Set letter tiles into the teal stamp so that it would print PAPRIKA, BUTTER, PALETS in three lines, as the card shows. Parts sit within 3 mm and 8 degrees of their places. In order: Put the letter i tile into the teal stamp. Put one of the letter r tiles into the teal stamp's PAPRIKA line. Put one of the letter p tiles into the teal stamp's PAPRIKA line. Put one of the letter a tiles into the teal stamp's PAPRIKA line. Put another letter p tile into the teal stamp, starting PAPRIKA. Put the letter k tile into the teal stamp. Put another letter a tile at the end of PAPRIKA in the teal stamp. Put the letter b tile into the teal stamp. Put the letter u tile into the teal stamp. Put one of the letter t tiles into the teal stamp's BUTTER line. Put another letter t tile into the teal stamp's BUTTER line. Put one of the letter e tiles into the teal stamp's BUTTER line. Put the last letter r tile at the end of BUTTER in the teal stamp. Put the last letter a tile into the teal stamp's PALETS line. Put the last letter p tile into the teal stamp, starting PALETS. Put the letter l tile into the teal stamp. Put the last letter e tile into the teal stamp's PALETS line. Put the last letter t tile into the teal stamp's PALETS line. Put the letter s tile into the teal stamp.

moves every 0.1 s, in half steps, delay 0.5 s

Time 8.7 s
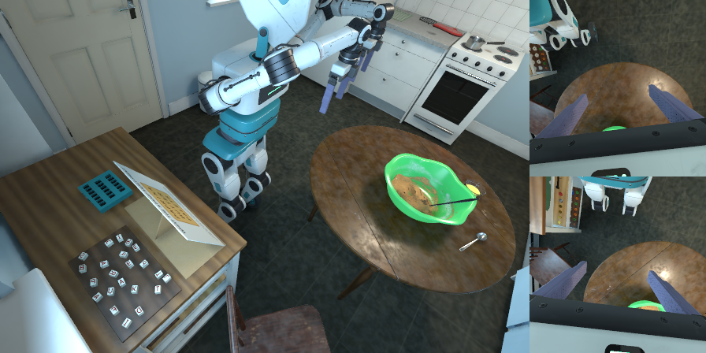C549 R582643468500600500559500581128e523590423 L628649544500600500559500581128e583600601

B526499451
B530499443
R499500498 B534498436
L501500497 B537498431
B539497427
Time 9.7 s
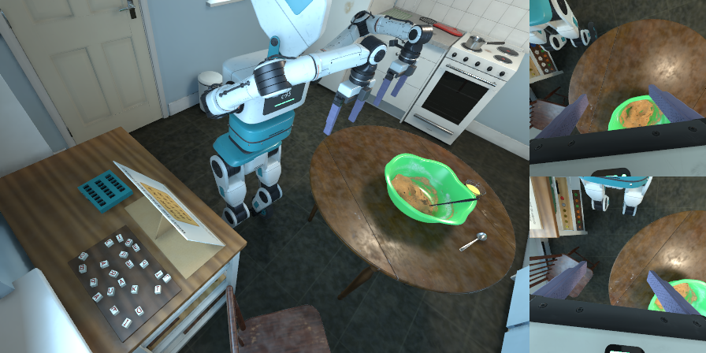C549 R583643431500600500579500561128e514589404 L649649491500600500579500561128e622600558

L499498501 B536498432
B532498438
B528498445
B524499453
L500500503 B520500462
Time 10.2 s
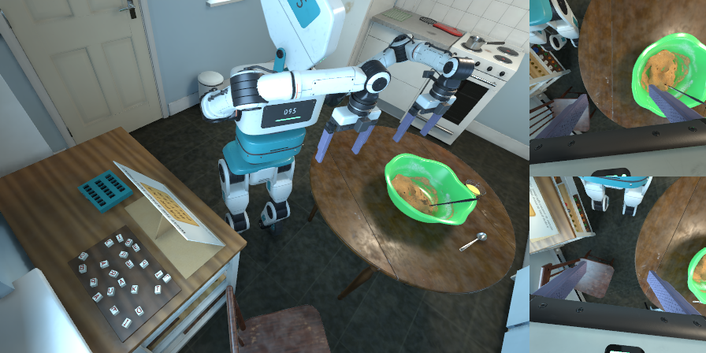C549 R573643393500600500593500536128e499590388 L653649431500600500593500536128e647600504

B515500472
L502500504 B509500482
R501498503 B504500492
R502498504
L501500503
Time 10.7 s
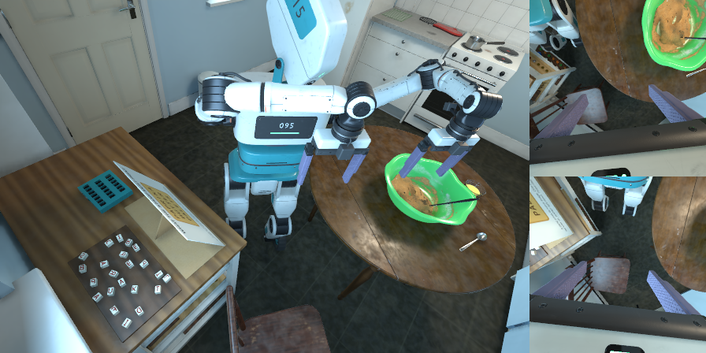C549 R557643368500600500599500513128e484590379 L644648386500600500599500513128e655599458

hold
hold
hold
hold
R483504490500502500460
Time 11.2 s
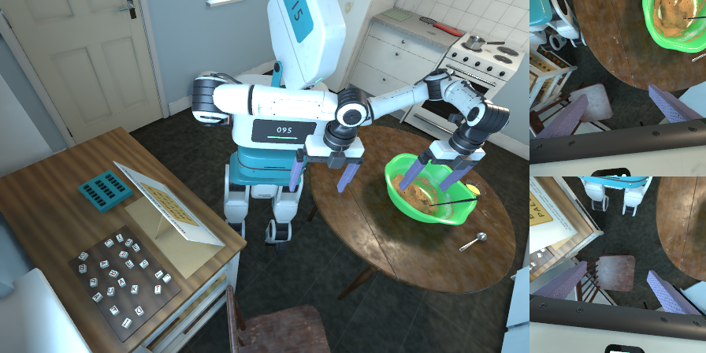C549 R553643362500600500600500507128e480590377 L641648375500600500600500507128e656600446

R462510474500504500460
R434518455498506499460
R412526441497508501460
R401530437497508501460e416518488
R400532437497508501460e417518494
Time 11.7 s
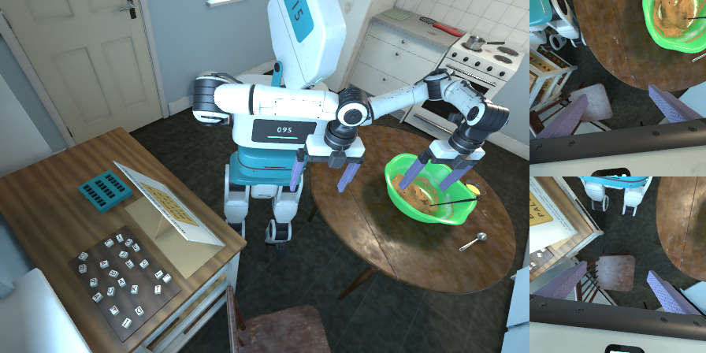C549 R553643362500600500600500507128e481590377 L641649376500600500600500508128e656600447

R401534439497508501460e420524496
R401536439499510502466e427528497
R401538439499510502500e433530501
R403540440497508501500e436530505
R404544443496508502500
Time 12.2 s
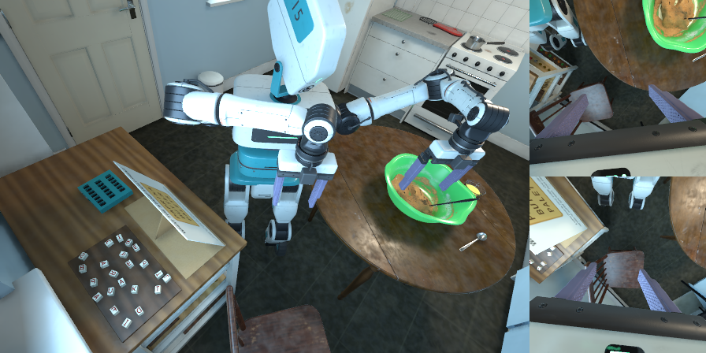C549 R534649349500600498600500501082e463593374 L641649375500600500600500507128e656600447

R404546443496510502500
R405550444497510501500
R406552447497508501500
R405554449497508501500e459530510
R407558450497510501500
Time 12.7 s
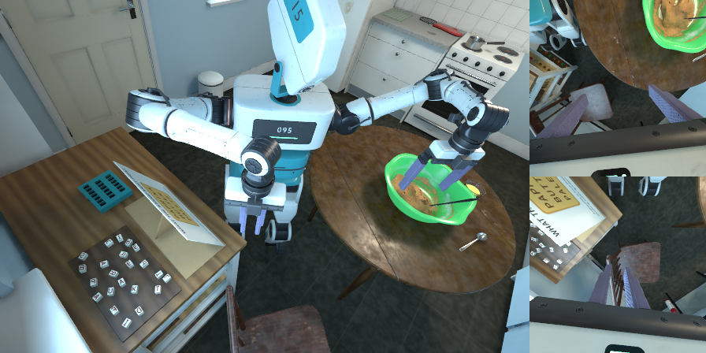C549 R506659333500600497600499493026e442601374 L641649376500600500600500508128e656600447

R410562452496510502500
R409566453496508502500
R410568456497508501500
R412572460497510501500
R415578462496510502500
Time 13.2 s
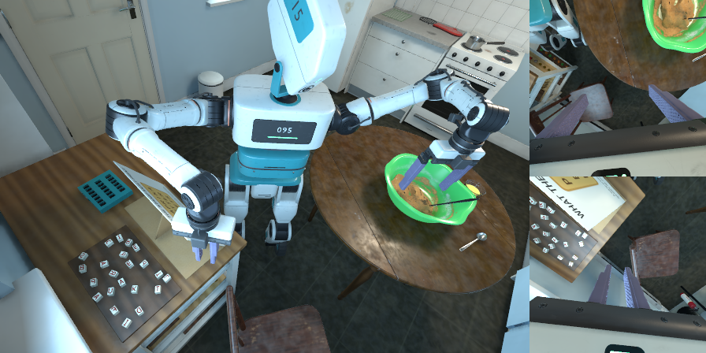C549 R479673318500600495599500485026e428611376 L641648376500600500600500507128e656600447

R418580466496508502500e488534500
R421584468496508502500e494532499
R422588471494510501500
R426592476496510500500
R431592479497508501500
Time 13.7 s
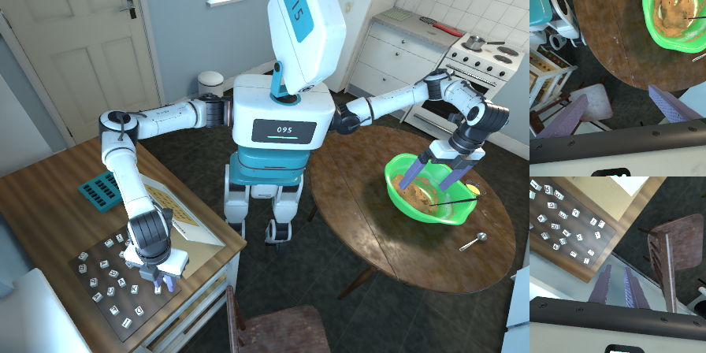C549 R454692306499600493597500476026e421622377 L641649376500600500600500507128e656600447

R440588482496508502500
R452578487496508502500
R467556492
R483536494497502501500
R490516496
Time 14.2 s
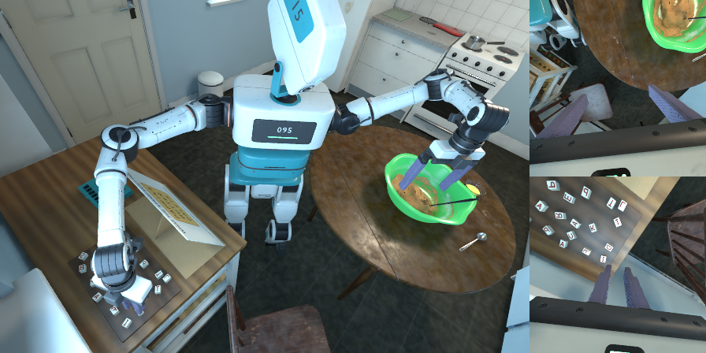C549 R432716298497600491595500468026e419633376 L641649376500600500600500507128e656600447

hold
R500500500
hold
R502502501
R503512502
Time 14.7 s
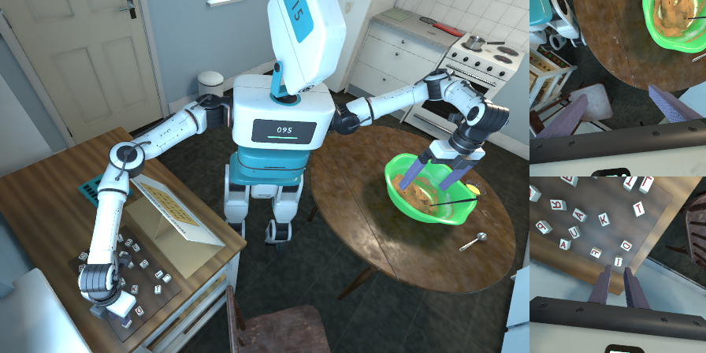C549 R420735295496599489593500463026e422644374 L641648376500600500600500507128e656600447

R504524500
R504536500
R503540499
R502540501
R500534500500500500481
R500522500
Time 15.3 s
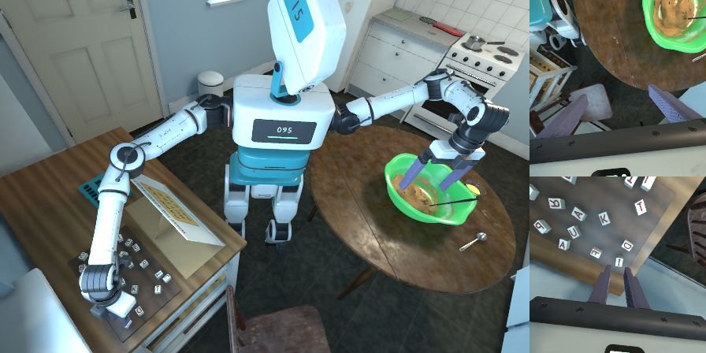C549 R419736295495599489593500463026e422645374 L641649376500600500600500507128e656600447

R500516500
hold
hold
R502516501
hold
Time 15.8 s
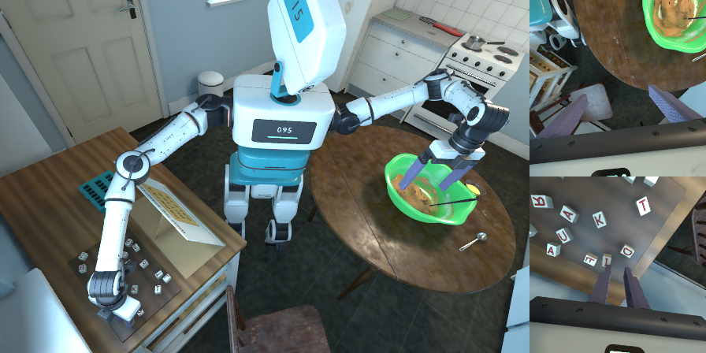C549 R420745295495599489593500462026e425650372 L641648376500600500600500507128e656600447

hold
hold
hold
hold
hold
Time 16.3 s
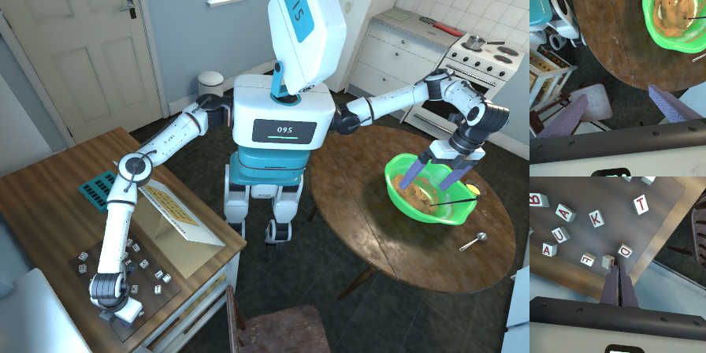C549 R421747295495599489593501463004e426651372 L641649376500600500600500508128e656600447

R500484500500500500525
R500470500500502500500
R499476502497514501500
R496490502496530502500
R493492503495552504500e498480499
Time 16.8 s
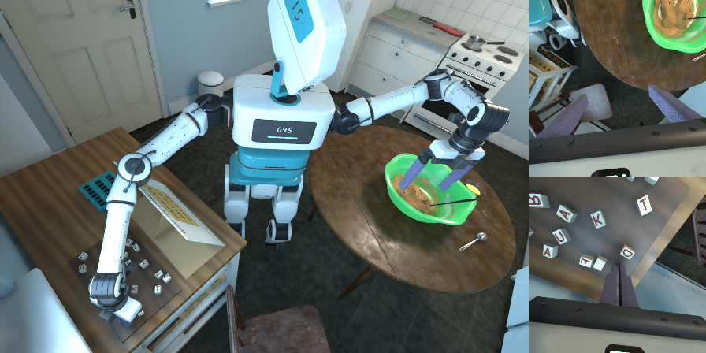C549 R420748295495599489593500463004e425652372 L641648376500600500600500508128e656600447

R494490506492570505500
R494488506491578504500
R490490508491582504500
R493494507492582505500
R494496506491580504500
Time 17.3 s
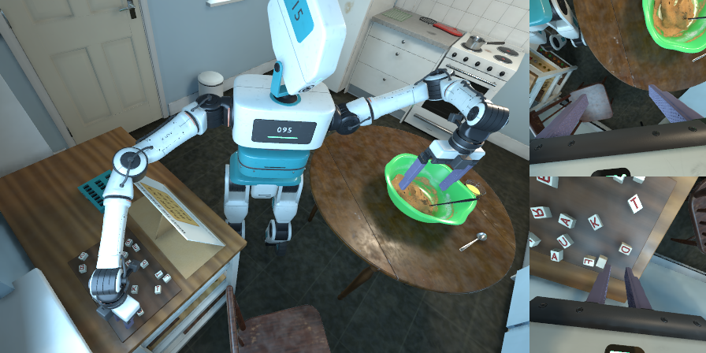C549 R420743295492599488585500447029e423648373 L641649376500600500600500507128e656600447

R493498507491580504500
R490498508492580502500
R493502507493580500500
R494502506491580499500
R494504506491574499500
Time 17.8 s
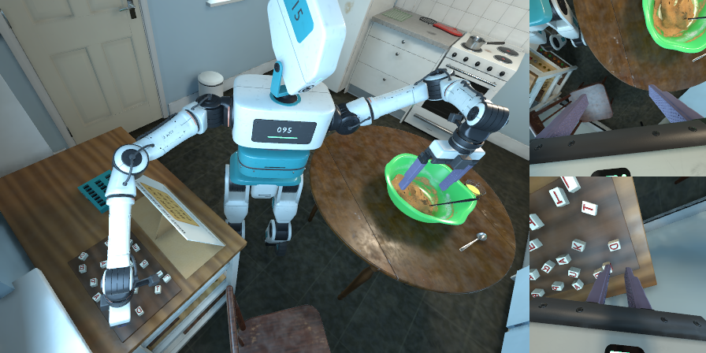C549 R418740297479597491526497404029e424644372 L641648376500600500600500508128e656600447

R491504506493562500500
R495504504496544500500
R499504502497528501500
R500502500
R500500500500504500500
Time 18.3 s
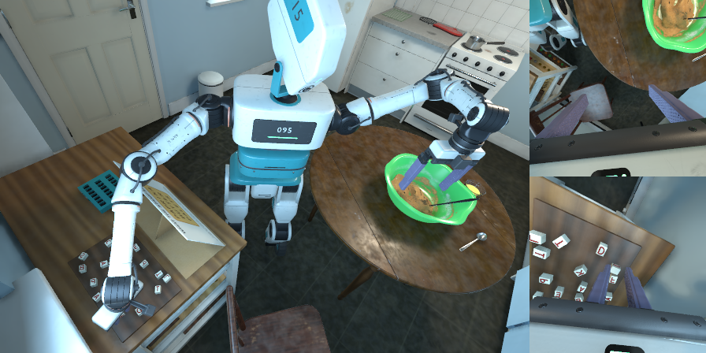C549 R416740299475597501452489413029e430646368 L641649376500600500600500507128e656600447

hold
R500500500
hold
R497504501500498500500
R496510500
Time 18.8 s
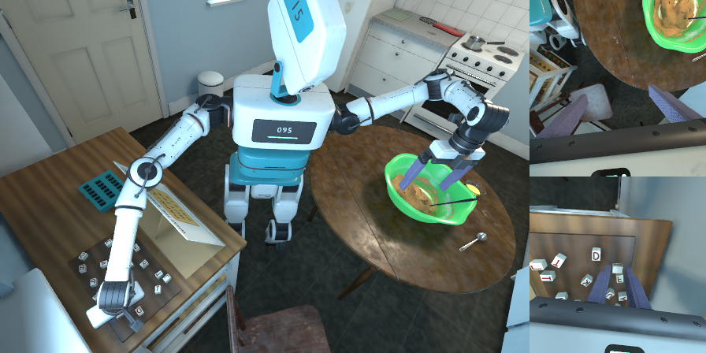C549 R415741300476597506428486432029e434649366 L641649376500600500600500507128e656600447

R494518501500496500500
R496524502
R494524501500496500500
R496520500500496500500
R497514501
R497510501
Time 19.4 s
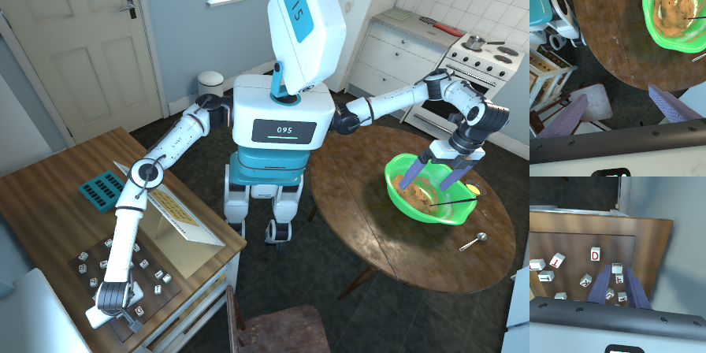C549 R414743300476597506428486432029e434650366 L641649376500600500600500507128e656600447

hold
R500500500500498500500
R501500498500498500480
hold
R500500500
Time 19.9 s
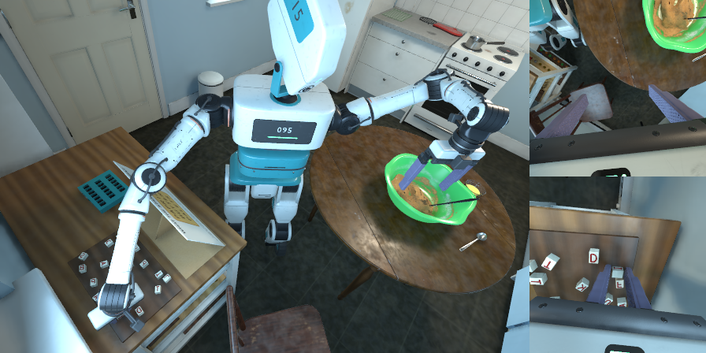C549 R413748301476597505431487429029e436654366 L641649376500600500600500507128e656600447

hold
hold
hold
hold
hold
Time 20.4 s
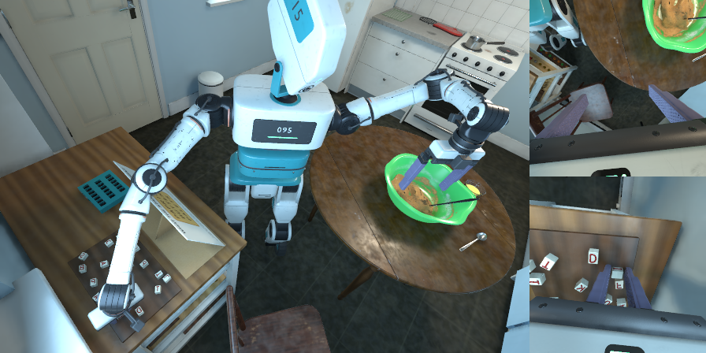C549 R413749300476597505431487429028e436654366 L641649376500600500600500507128e656600447

R502482501
R503462502e481460505
R502458501
R501466503
R499474516498500496500
R497478531495500492500
R487472551491500485500e404468568
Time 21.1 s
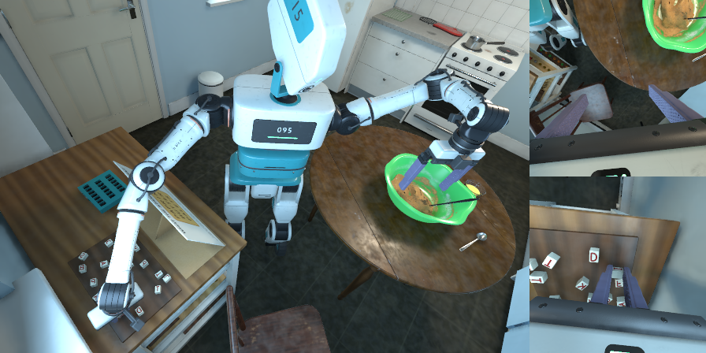C549 R413746300476597505431486429022e435653366 L641649375500600500600500507128e656600447

R477468564488502478500
R470470568485504474500
R464476567483504473500
R459484564482506475500
R455490562484508476500
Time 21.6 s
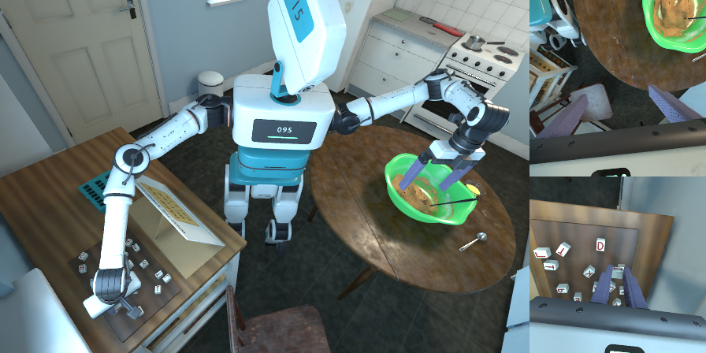C549 R413737305479598502431487429022e425642371 L641649376500600500600500507128e656600447

R452492560481510477500
R450496558480512479500
R449498556480512479500
R449500556479512477500
R449504553478514479500
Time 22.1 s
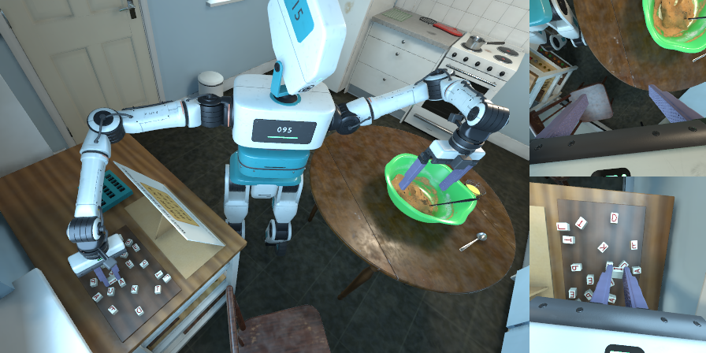C549 R403730324501599485425491434022e400639401 L641649376500600500600500508128e656600447

R447506552477516481500e502520585
R447508552475518483500e506528581
R449510553474520482500e511534577
R449514553473520483500e518540574
R450516551472522485500
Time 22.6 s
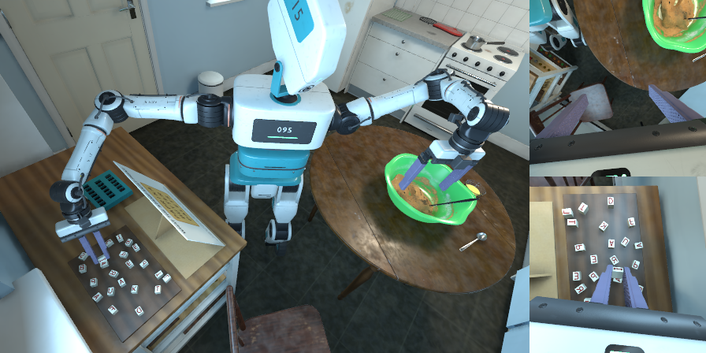C549 R390730340519592465417495444022e392643430 L641649376500600500600500508128e656600447

R451518550471524487500
R451522550470526488500e542582561
R454530549469526490500
R457536547469526490500
R464540539472524492500
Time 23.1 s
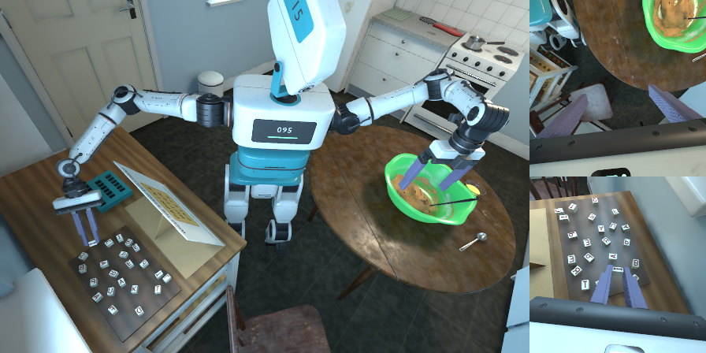C549 R375732354524576440408498461022e395651452 L641649376500600500600500507128e656600447

R472540530478520498500
R484536518487514499500
R495528509494508499500
R498516503
hold
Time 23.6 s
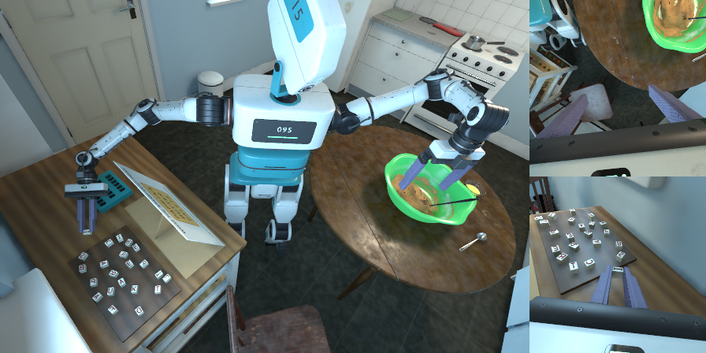C549 R363740368513552416401500485022e407673467 L641649376500600500600500507128e656600447

hold
R500502500
R500506500
R500508500
R500510500
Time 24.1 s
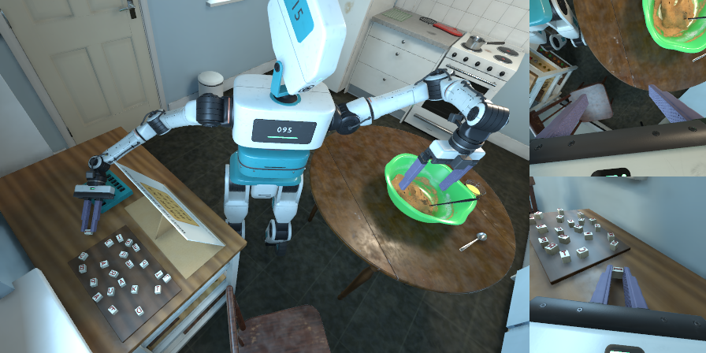C549 R360748371505544410400500494022e414684466 L641649376500600500600500508128e656600447

R500510500
hold
R500506500
hold
R500502500500500500500
hold
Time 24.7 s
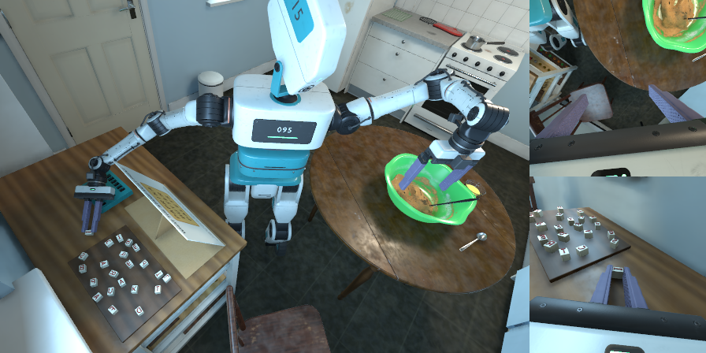C549 R360749371506544410400500494022e414685465 L641649376500600500600500507128e656600447

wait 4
R500502500502500501510
hold
R500502500501500498500
hold
R498498499
R498486499504500500500
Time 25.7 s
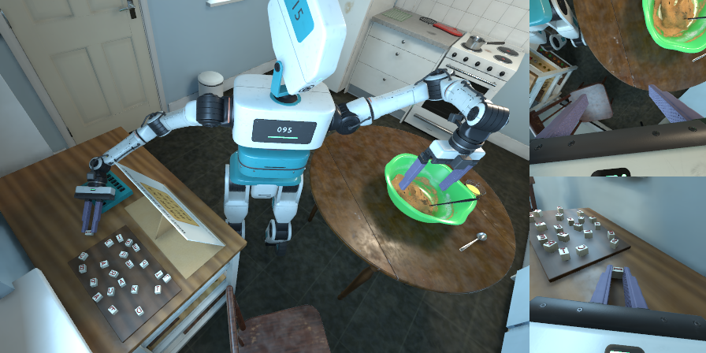C549 R360749371505543410400500494022e414686465 L641649376500600500600500507128e656600447

R499472502511500502500
R500474500518500502500
R500486500522500502500
R499490502534500502500
R498490503550500503500
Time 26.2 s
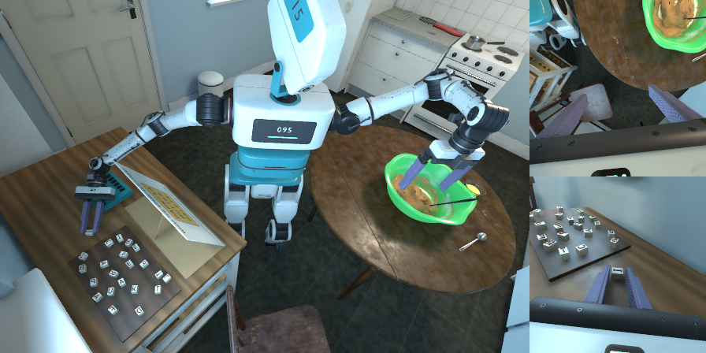C549 R360749371506544411400500494032e414685465 L641649376500600500600500507128e656600447

R500492500556498504500e438368452
R503496499559498503500e449380426
R502498501561500504500
R503502502563500504500
R501504503561502504500
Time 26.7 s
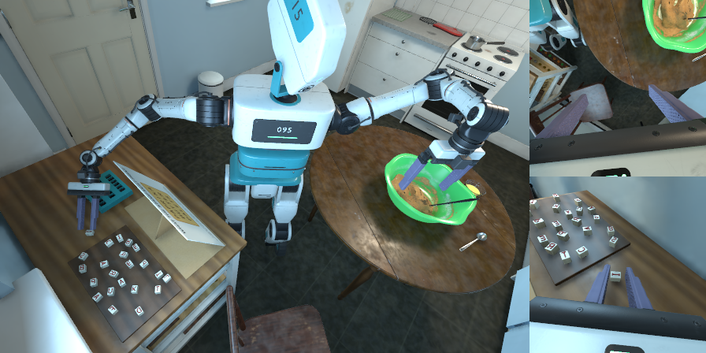C549 R359744372504565424400500494032e407670470 L641648376500600500600500507128e656600447

R498502503553502505500
R497500505543502503500
R498500503529502502500
R497500501515500502500
hold
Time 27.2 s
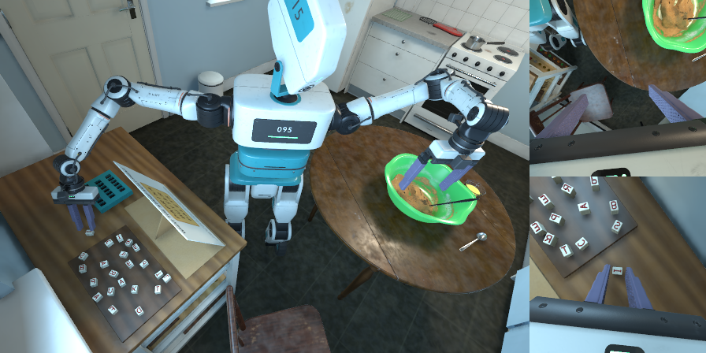C549 R360743372502596472400500493032e393641448 L641649376500600500600500508128e656600447

R499500502
R500500500500500500500
R500500500
hold
R500504500500496500500
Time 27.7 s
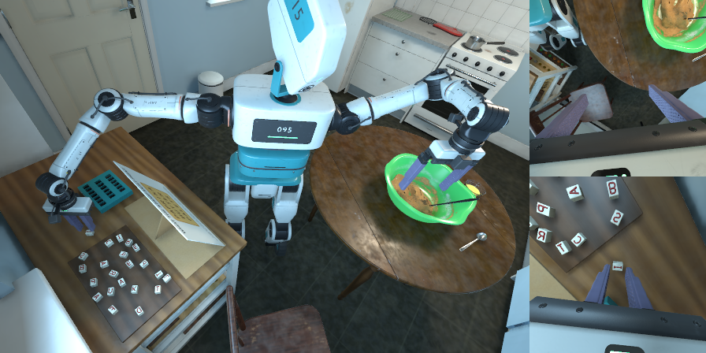C549 R360744372500600501400500494032e392642431 L641649375500600500600500507128e656600447

R499510497500488500500
R500516496500488500500
R501520498
R500522500
R500520500500500500478
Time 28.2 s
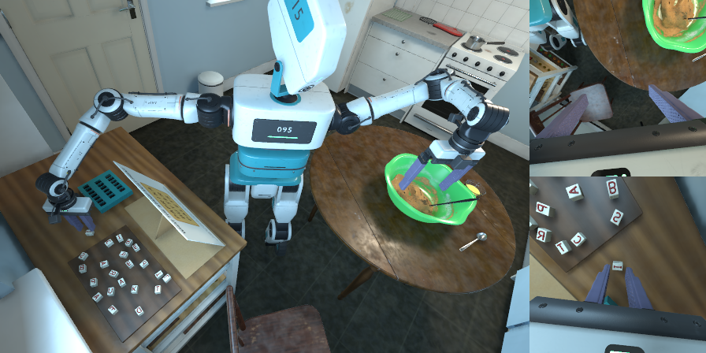C549 R360744372500600501400500494032e392642430 L641649376500600500600500508128e656600447

R501514498
R500508500
hold
hold
hold
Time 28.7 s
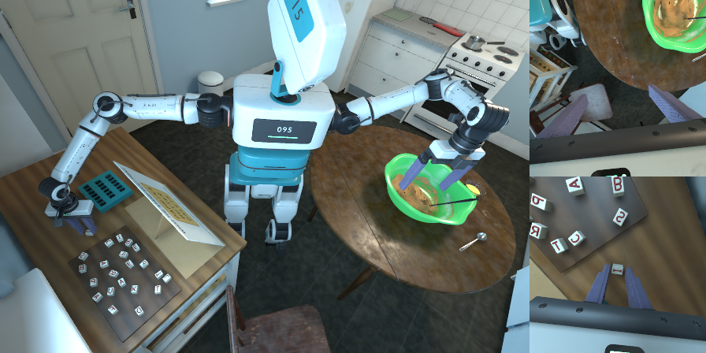C549 R360749372500600501401500488032e392643427 L641649376500600500600500507128e656600447

hold
R500468500
R500436504500498500500
R498438518500490500500
R494458536500480500500e497492550
R487474563501462498500e500494566
R483482586501448498500e505492576
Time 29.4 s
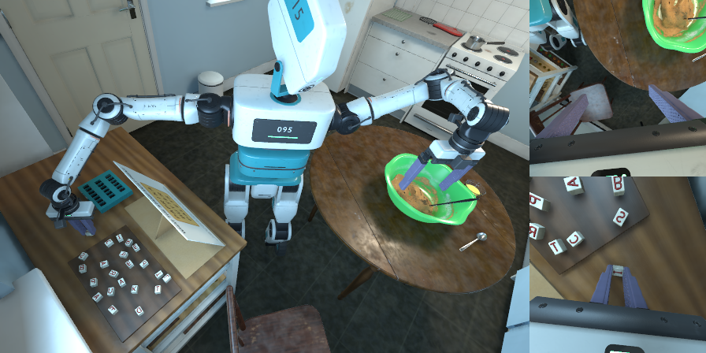C549 R360750372500600501401500487022e393643426 L641649376500600500600500507128e656600447

R484492596500444500500e510488579
R484502596500444500500e513490571
R485508589501448498500e514494561
R486510576501454498500e513498548
R490510555502466501500
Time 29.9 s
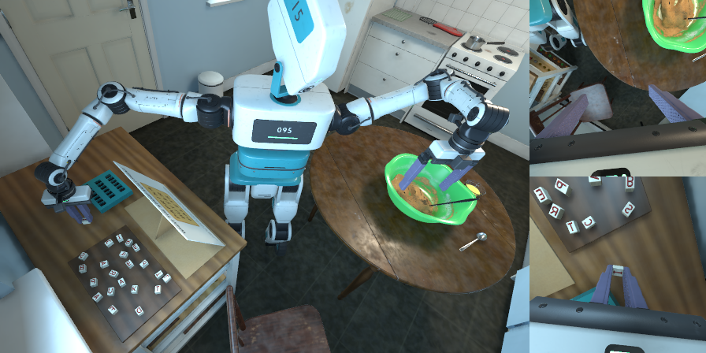C549 R358737380500600501404500471022e392640440 L641649375500600500600500507128e656600447

R493508534502480501500
R498504515
R498502503500498500500
hold
hold
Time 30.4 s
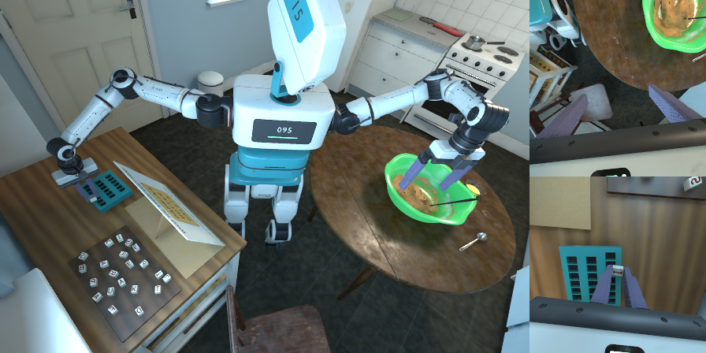C549 R354737405500600500430500428022e396638459 L641648376500600500600500507128e656600447

R501510498
R504520498
R503522499
R500520500
R500516500
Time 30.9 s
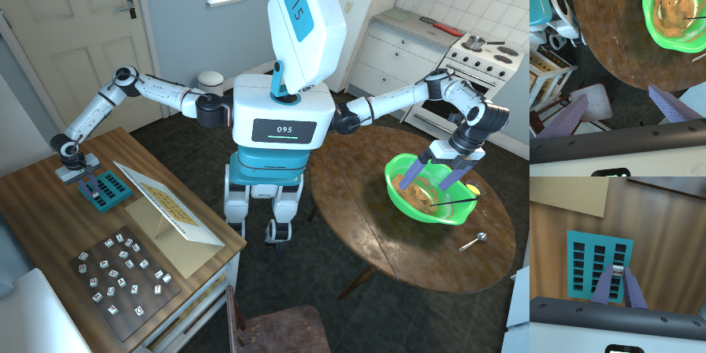C549 R353738409499600501438500422022e397638461 L641649376500600500600500507128e656600447

R500514500
R500508500500498500500
hold
hold
R500502500500500500510
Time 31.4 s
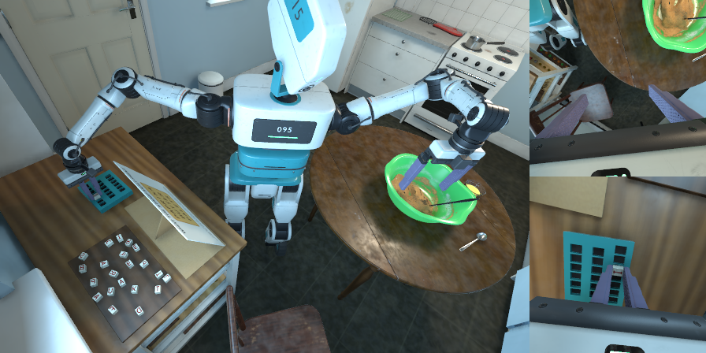C549 R354743409499600501437500422022e396639459 L641649376500600500600500507128e656600447

hold
hold
hold
R500498500
R500484500
R502470497500502500500
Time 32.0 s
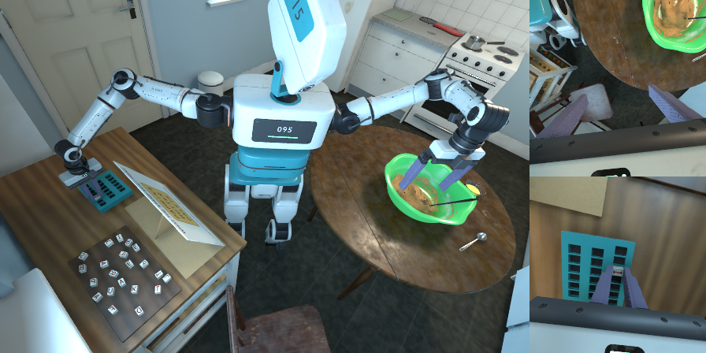C549 R354744409499600501438500421022e396639458 L641649376500600500600500507128e656600447

R510468483500508500500
R523474463500518500500e496498491
R540484431500530500500e492502474
R554488404500542500500e488506455
R560494394501546498500
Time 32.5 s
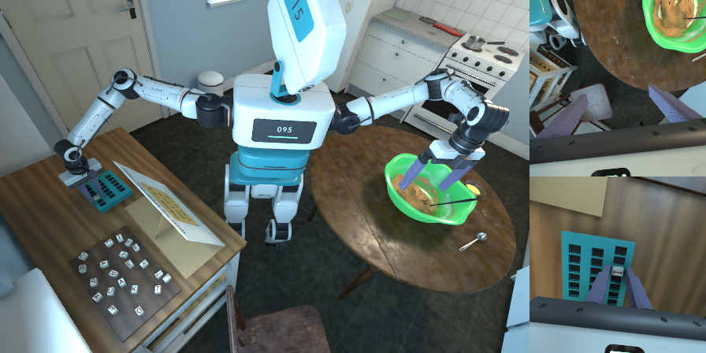C549 R354743409499600501438500421032e396639459 L641649376500600500600500507128e656600447

R560498394501546498500
R560498394500546500500
R562500395500548500500
R562502395498548499500
R560502394499548502500
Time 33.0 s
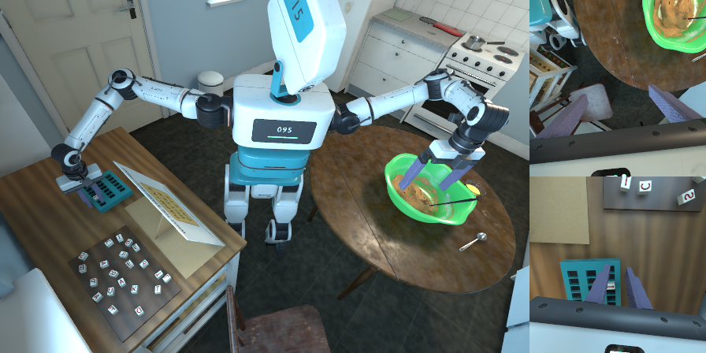C549 R362737394499600501422500437032e395638454 L641648376500600500600500508128e656600447

R560504394499548502500
R559508396500546500500
R554514404500542500500e524514407
R549516417497536501500e526506420
R535512439497526501500e522506445
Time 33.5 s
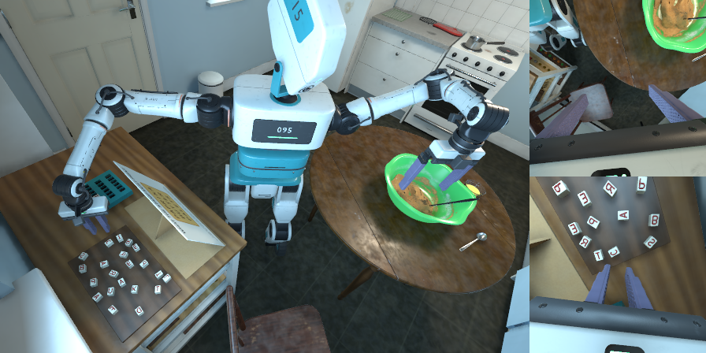C549 R379737365500600501403501477032e392641432 L641649376500600500600500507128e656600447

R520510463499516502500
R508508484
R503502495498502499500
R500500500
hold
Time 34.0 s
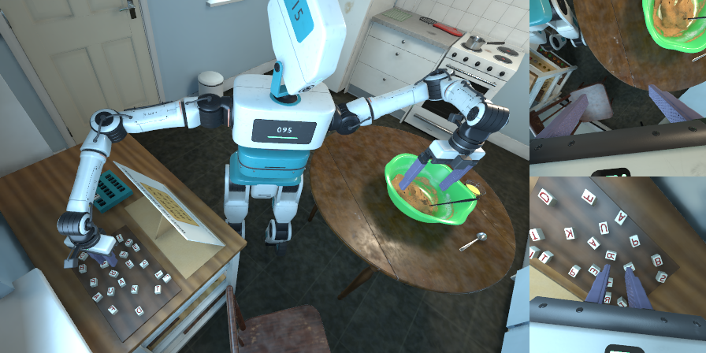C549 R394740337501600501402500519032e397645407 L641649375500600500600500507128e656600447

R500502500
R499516502
R499528502
R499528502
R498520499500500500478
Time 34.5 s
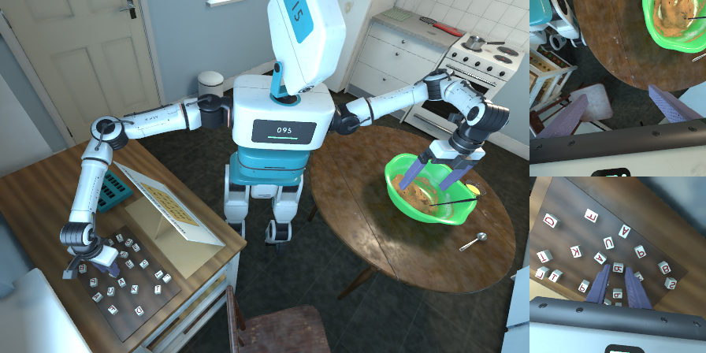C549 R397741332501600501404500526032e400646402 L641648376500600500600500507128e656600447

R500514500
hold
R500502500
hold
hold
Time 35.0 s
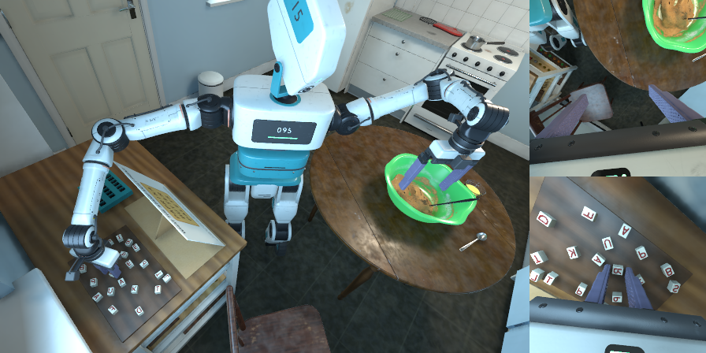C549 R396746333501600501403500526032e400648401 L641649376500600500600500507128e656600447

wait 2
R500478500
R498454503500502500500
R488450519500514500500
R475462541500530500500
R455474573500552500500
R441482600501570498500
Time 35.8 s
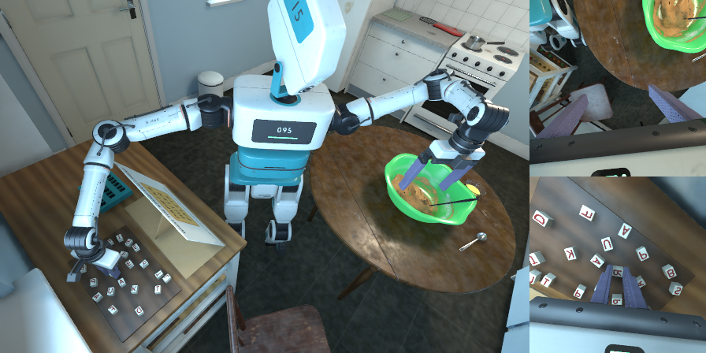C549 R397747333501600501403500526022e401649400 L641649376500600500600500507128e656600447

R435488610501578498500
R432494611501578498500
R432500611502578501500
R434502612502580501500
R435500610500580500500
